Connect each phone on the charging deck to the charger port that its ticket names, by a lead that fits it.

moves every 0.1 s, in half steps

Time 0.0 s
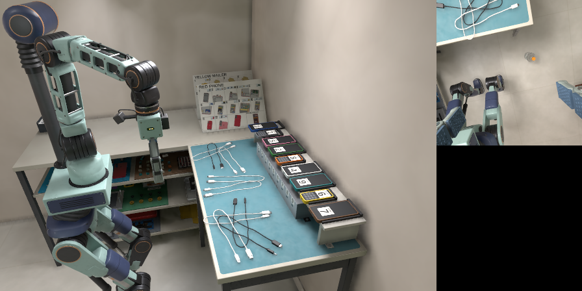C529 R449626443501600500525500403138e375547488

hold
B505501500
B517502499
B533504498
B546505497
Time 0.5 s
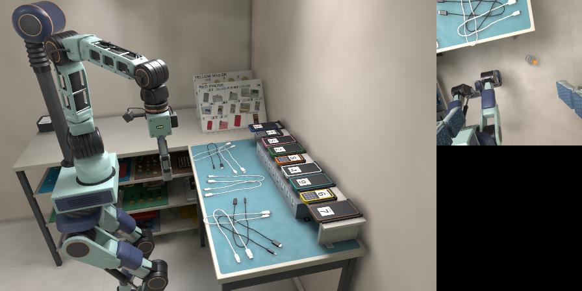C529 R458626446501600500525500403138e381547491

B553506497
B552506497
B546505497
B533503498
B517502499
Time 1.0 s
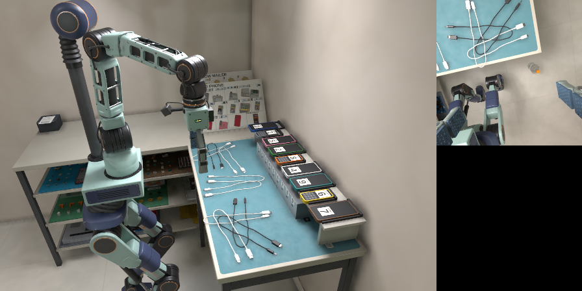C529 R481626454500600500524500403138e405547500

hold
hold
hold
hold
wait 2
R500502500
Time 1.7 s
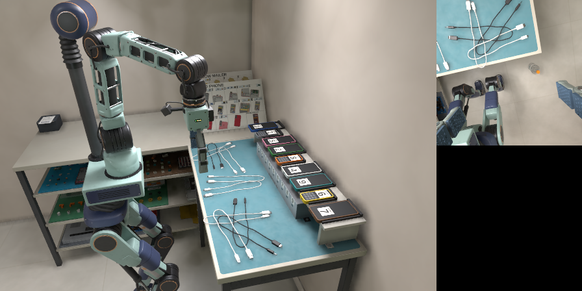C529 R480626453501600500524500403138e406547500

R500512500e500512500
R500528500e500528500
R500542500e500540500
R500548500e500542500
R500550500e500542500
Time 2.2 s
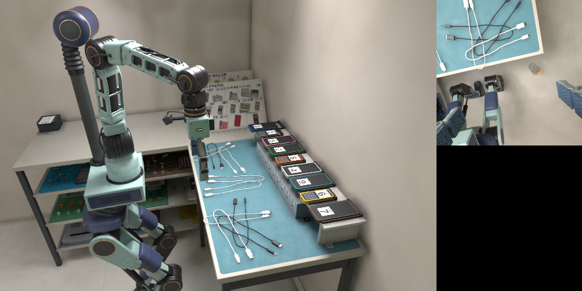C529 R480634454501600500524500403138e406554500

R500544500e500542500
R500536500e500542500
R500522500e499536502
hold
hold
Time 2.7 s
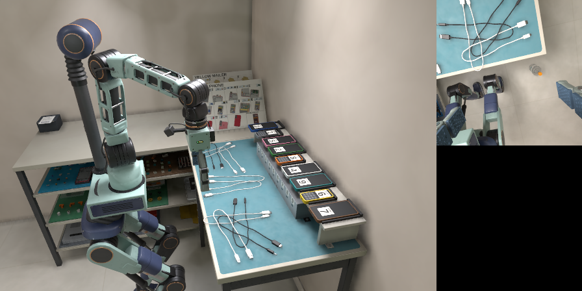C529 R480642454501600500524500403138e406564500

hold
hold
hold
R510510508500500500460
R522522515501502498460
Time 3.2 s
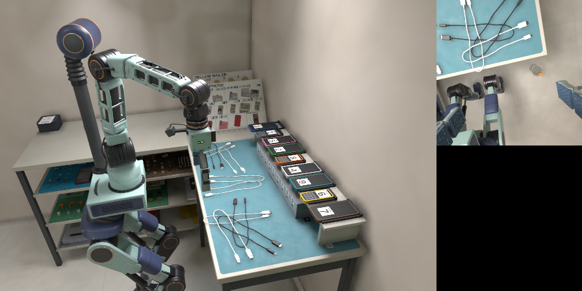C529 R482644455501600500524500403135e406563500

R544542528501504496460
R559558539500504494460
R571568546501504489460
R574572550503506487460
R574572550502508485460
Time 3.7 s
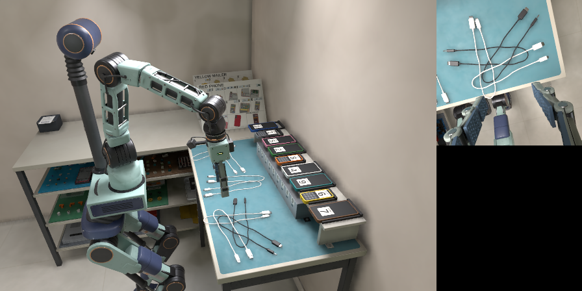C529 R499661466509600502519500402069e413565494

R574572550502510485460
R574572550502510483467
R575572552502508483500
R575574552502508483500
R576574549502510483500e554526478
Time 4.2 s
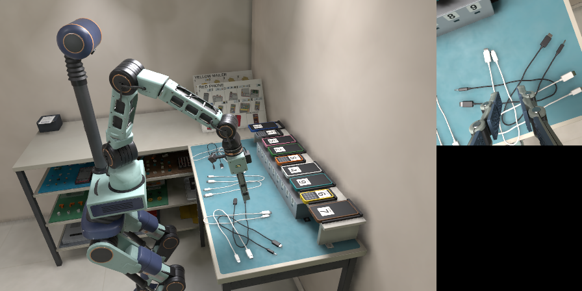C529 R519681480523597503510500401029e425570489

R576574549500508484500
R574574550501506485500
R567574547501506487500
R560572541500506490500
R539554523
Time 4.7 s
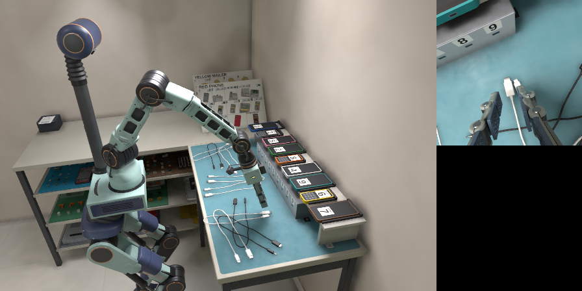C529 R537700493532595502505500400029e444580488

R516538508
R503520497
hold
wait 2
R500500500
hold
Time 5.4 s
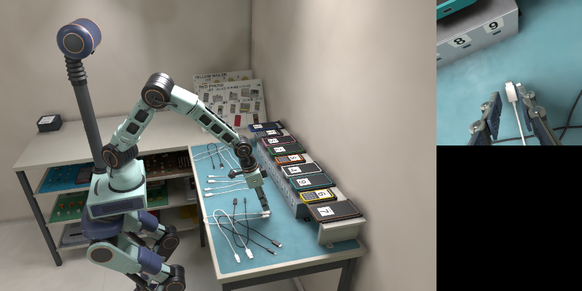C529 R538704493533594501504500400029e447582489

R496502501
R488506503
R477512506
R467518506501500498500
R468522506
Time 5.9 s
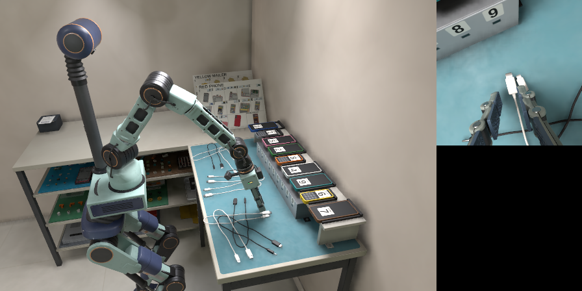C529 R533707494534594502504500400029e446581489

R483520504
R495514503
R498508500
hold
hold
hold
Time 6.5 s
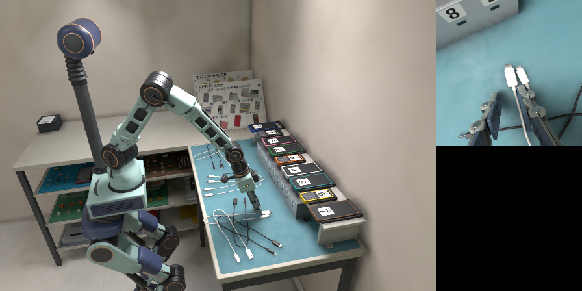C529 R531710495534594502504500400029e446581490

R500504500
R500510498
R501510496
R500508494
R500504492
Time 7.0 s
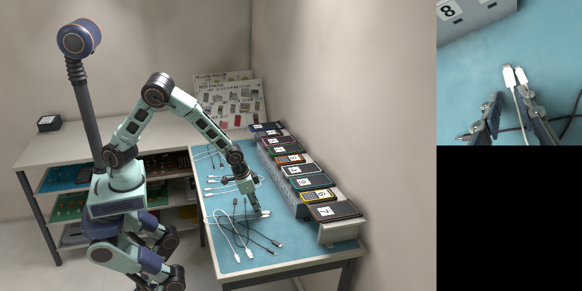C529 R531712494534594502504501400029e447582489

R501500489
R503498489
R504500491
R507500496
R510500500
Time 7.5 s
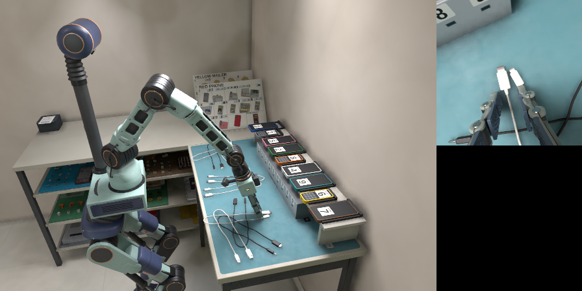C529 R532712492534594502504501400029e447583487

R509500504
R510502506
R510502506
R510502506
R511504503
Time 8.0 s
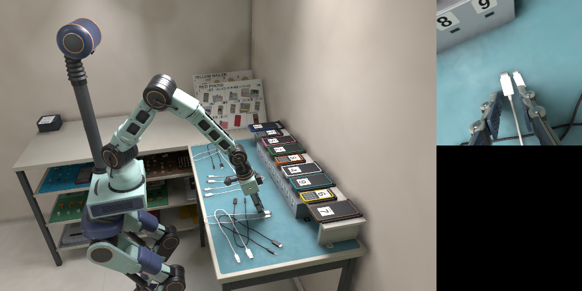C529 R534711493534594502504500400029e449583488

R513504503
R513504503
R498502500
hold
hold
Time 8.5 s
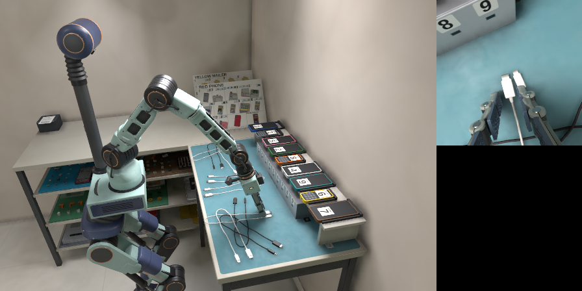C529 R535712493534594502504500400029e449584489

R500502500
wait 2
R498502500
R494504501
R493504498502500501512
R496504493
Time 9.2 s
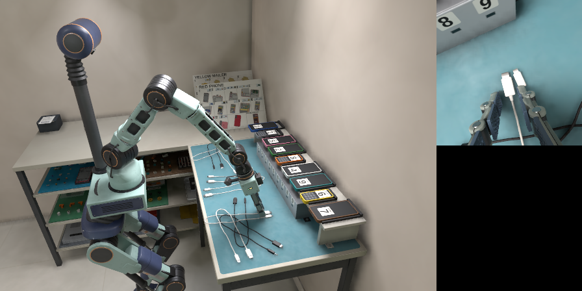C529 R534712493534594502504501400031e449584488

R499502488
R501502487
R501502489
hold
hold
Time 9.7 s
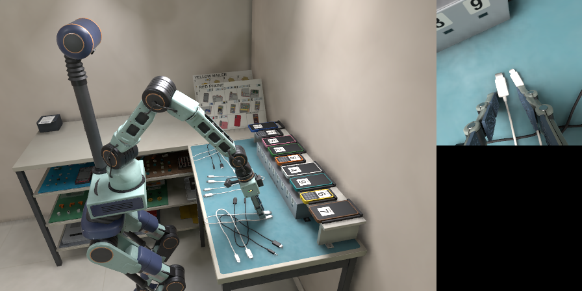C529 R534712490533594503504501400040e449584486

hold
R500500500
R500496500
R500496502500500500493
R502498508
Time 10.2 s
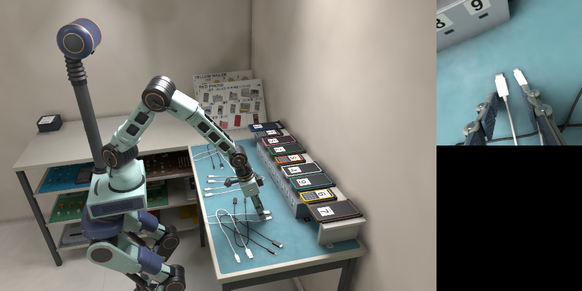C529 R534711490533594503504501400041e448584486

R501498512500500500482
R501500512
R502502508
R505504505
R507502502
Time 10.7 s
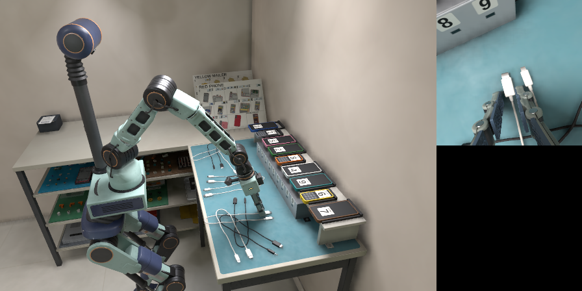C529 R535712493533594503504501400023e449584488

R507502502
R509502502
R507502504
R506502507
R507500504
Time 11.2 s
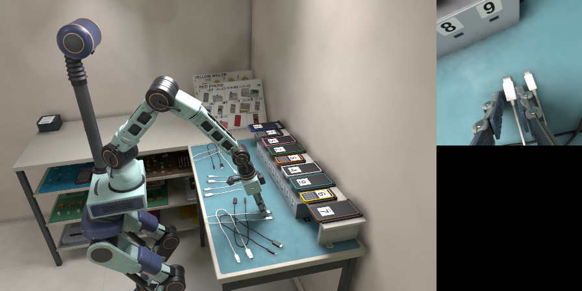C529 R537712494533594503504501400023e451585488

R509500502
R506500500
hold
hold
R500500500500500498478
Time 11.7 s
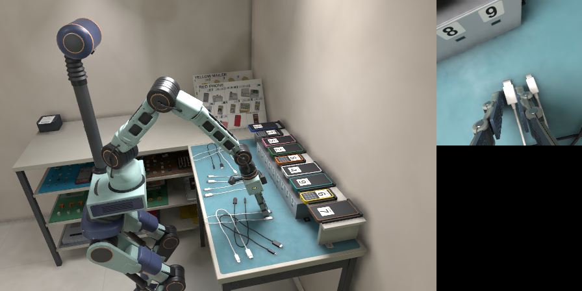C529 R538712494533594503504501400023e451585488

hold
hold
hold
hold
hold
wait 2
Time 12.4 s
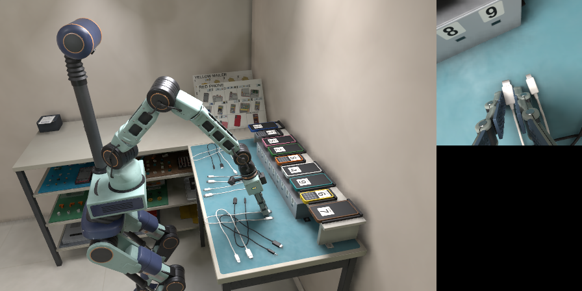C529 R538712494534594503504501400016e451585489

R500488500
R500470502
R502440508500496500500
R505424519500492500500
R513448554500486500500
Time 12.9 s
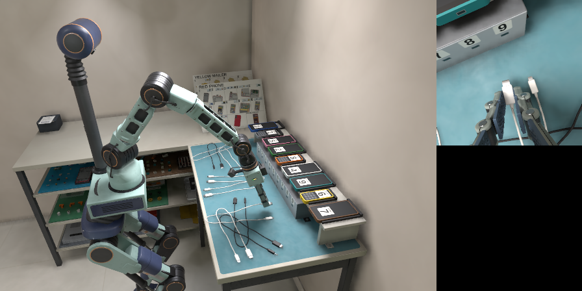C529 R538700496534594503507501400016e446581489

R526488586500482500500
R538518594500484498500
R541528581501488498500
R539522550501494498500
R532510523
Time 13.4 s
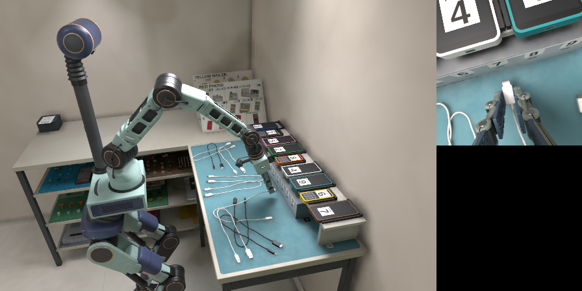C529 R548703517534594508519501402016e454585496

R518502506
hold
hold
hold
R506500500
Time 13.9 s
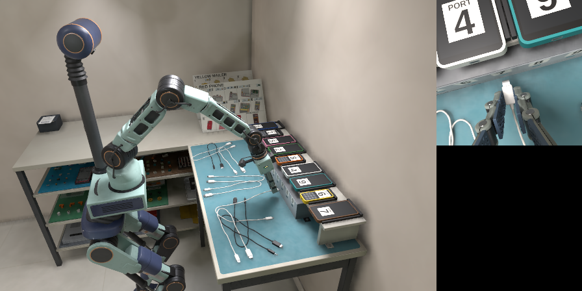C529 R550703518535593508519501402016e456587497

R511500501
R513500503
R513498503
R513498503
R513500503
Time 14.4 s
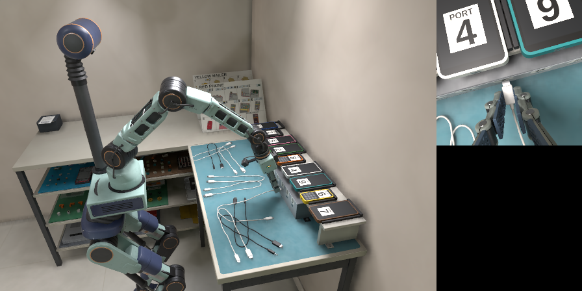C529 R553703518534594508519501402016e458589497

R516500504
R519500503
R524502504
R526502506
R526502506
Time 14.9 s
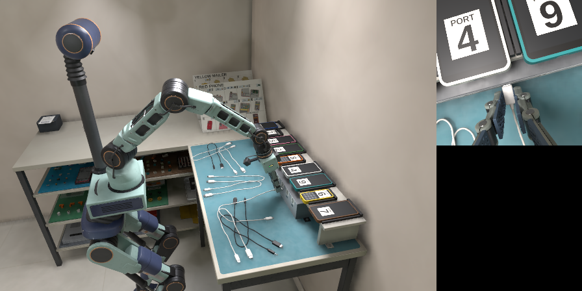C529 R554703519533594508519501402016e459590497

hold
R513502503
R506502500
R500502500
R498500499
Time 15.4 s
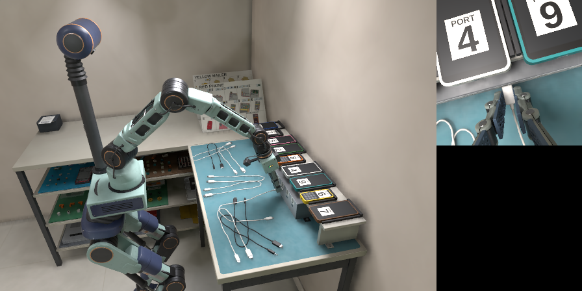C529 R554703519534594508519501402016e459589497

hold
hold
R498500500500500500512
hold
hold
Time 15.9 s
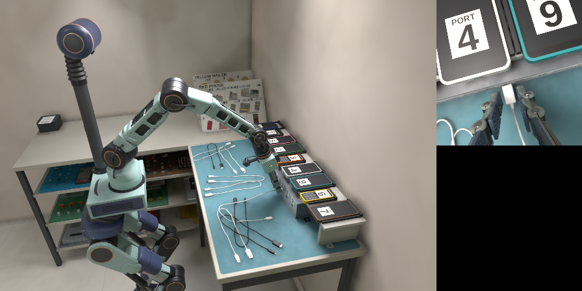C529 R554703519535593508519501402028e458589497

hold
R498494499
R496484499
R489470490
R477456475e466474478
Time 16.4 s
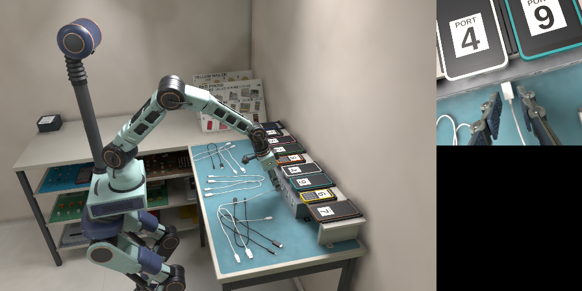C529 R552698517535593508519501402028e456587497

R469462450
R464486422500502502500
R464508406500504502500
R467518401500504502500
R469526409500504502500
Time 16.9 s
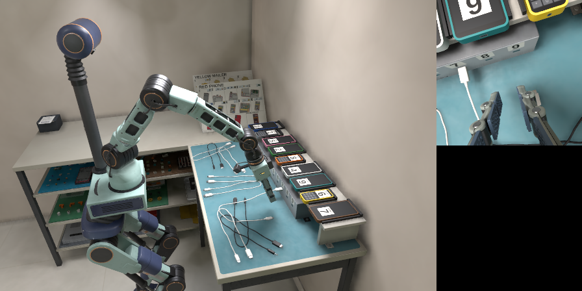C529 R543697494534594507517501401028e447583486

R474532420
R480532443498502500500
R491528473498502500500
R497522495
hold
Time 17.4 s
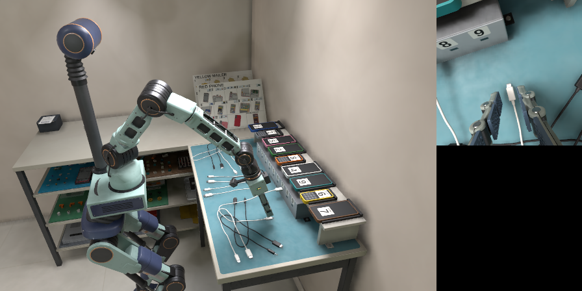C529 R540704484534594506515501401028e446585479

hold
hold
R502500500
R502500500500500500496
R498504500
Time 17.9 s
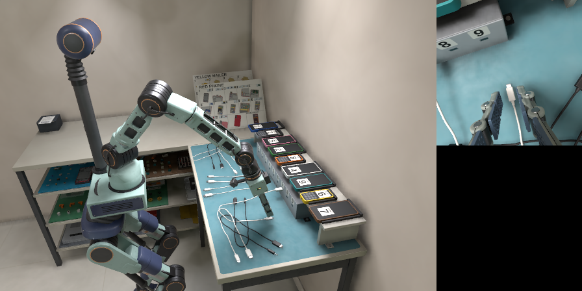C529 R540704484534594506515501401024e446585479

R496510501
R496512499
R498510499
R498508499
R498510500
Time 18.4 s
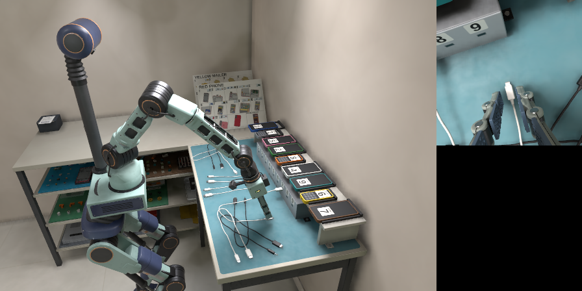C529 R539707484534594506515501401024e447586479

R498510500
R498510500
R498510500
R498512500500500502500
R500510500
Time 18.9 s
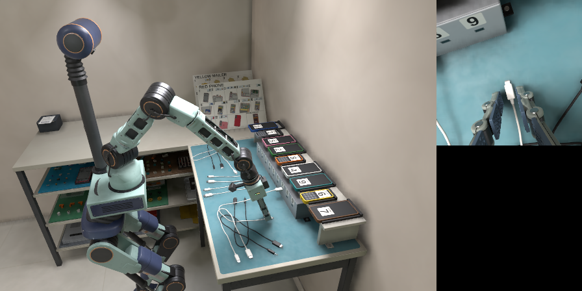C529 R539710484533594506515501401024e448587479

R504510499
R506508499
R506508500
R506508500
R506508500
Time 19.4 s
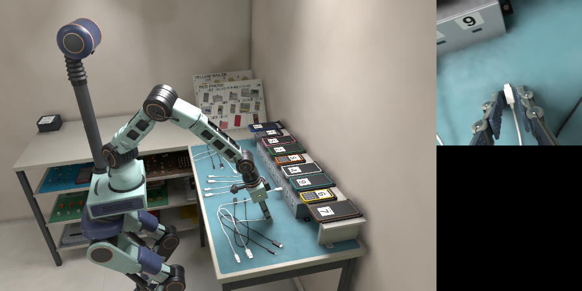C529 R540712484533594506515501401024e450589478

R506508500
R498500500
hold
hold
hold
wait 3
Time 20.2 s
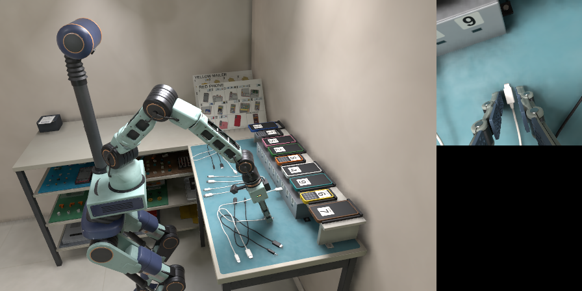C529 R540712484533594506515501401024e450589478

R500498500500500500476
hold
hold
hold
hold
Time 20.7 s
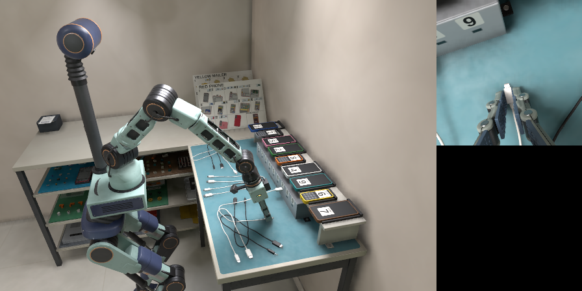C529 R540712484533594506515501401012e450589478

hold
R498488500
R500470498
R509444487
R522426472500498500500
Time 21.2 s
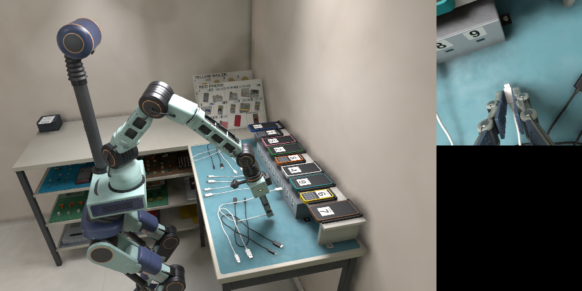C529 R541703482533594506515501401012e447586479

R537428450500496500500
R553438429500496498500
R562450419500496498500
R564454416500496498500
R565462428
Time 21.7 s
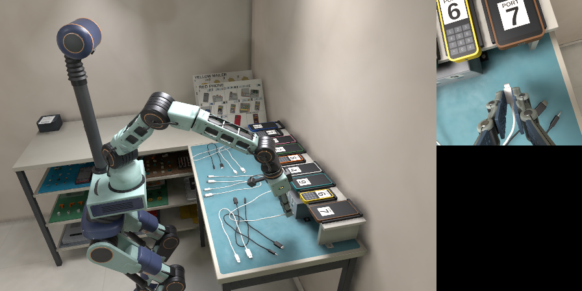C529 R556687463533594508519501402012e449593471

R566470442498498499500
R556486470
R539496492
R519498501
R506498500
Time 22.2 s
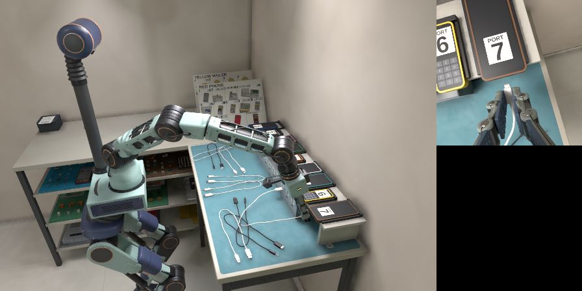C529 R567685457534594507520500402012e459603470

hold
hold
R506500500
R513500501
R513500503
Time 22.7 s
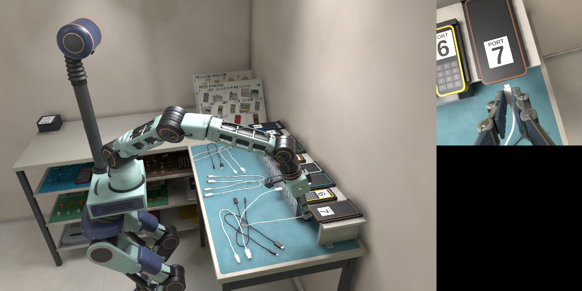C529 R568685458534594507520500402012e460604471

R511500501
R511500501
R513500503
R515498502500500500500
R517500504
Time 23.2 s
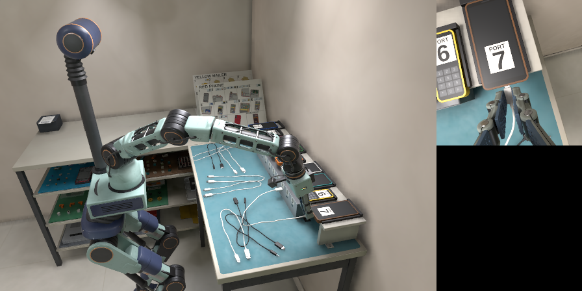C529 R571685458532594507520501402012e463608472

R517500504
R517500504
R520500505
hold
R513500503
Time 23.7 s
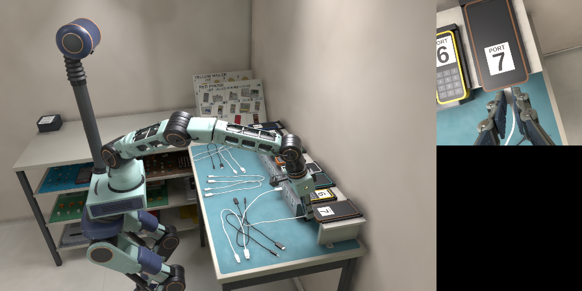C529 R571685458531595507520501402012e465610473

R504500501
R502500501
R500500502
hold
hold
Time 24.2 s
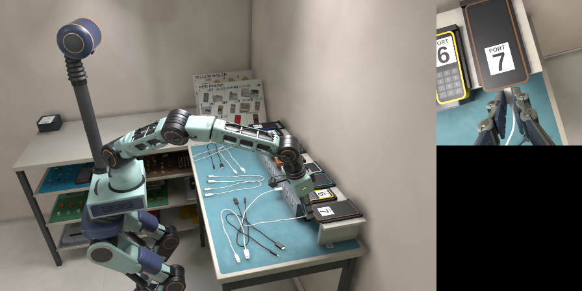C529 R571685458533594507520500402012e463607472

R502498501500500500516
hold
R500500500
hold
R498498499
